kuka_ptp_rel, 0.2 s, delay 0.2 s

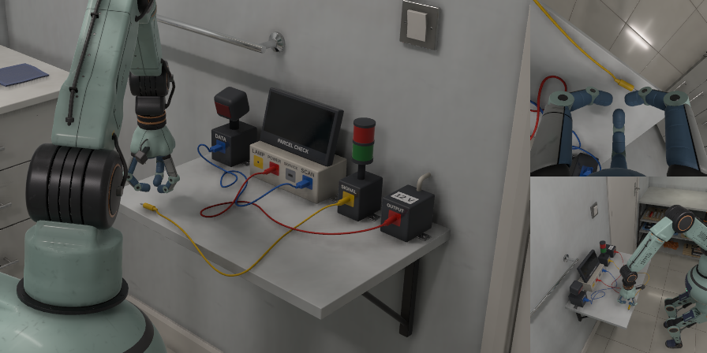R joints -25 37 98 -6 38 -51, 453 219 827, 0 0 -100, 16 99 0, 20, tips 0 -18 133, 16 9 132, -15 9 132. Torso joints 250. Base. Camera -916 -806 1666, 79 44 -43, 49 -87 1

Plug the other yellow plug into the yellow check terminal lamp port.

PTP_REL {A1 0.14, A2 0.31, A3 0.31, A4 0.03, A5 -0.37, A6 -0.10}
GRIP(19.8)
